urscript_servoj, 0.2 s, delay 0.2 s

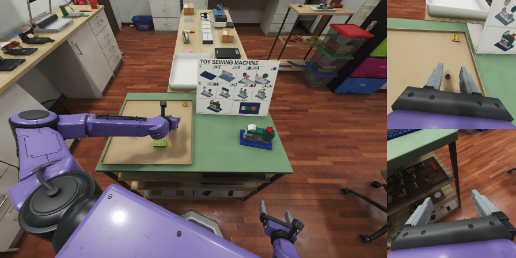R joints 130 135 -15 131 147 -44 -90, 336 -260 719, 82 0 -57, 0 -100 0, 94. L joints 77 75 73 122 -5 63 75, 540 319 843, 78 12 -62, 15 -99 0, 40. Torso joints 725. Base. Head 23 54. Camera 118 29 1432, 54 23 -81, 39 -92 0
servoj([2.2646, 2.3508, -0.2532, 2.2819, 2.5722, -0.7622, -1.5708]) # right
rq_move(0) # right
servoj([1.3390, 1.3062, 1.2802, 2.1351, -0.0914, 1.0938, 1.3038]) # left
rq_move(145) # left
set_torso([0.725])
set_base([0.000, 0.000, 0.0000])
set_head([0.4012, 0.9377])

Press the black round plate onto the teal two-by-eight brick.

servoj([1.3306, 1.3015, 1.2751, 2.1293, -0.1110, 1.0944, 1.3206]) # left
set_base([0.000, 0.000, 0.0003])
